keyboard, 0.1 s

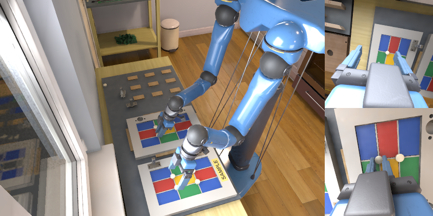R -33 1100 862, -39 91 -14, -33 0 94, 22. L 43 924 502, -32 92 -23, -29 14 95, 94. Base. Camera 1152, -1 72 69, 100 1 0

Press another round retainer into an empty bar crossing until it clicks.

R> f3 s1 x22
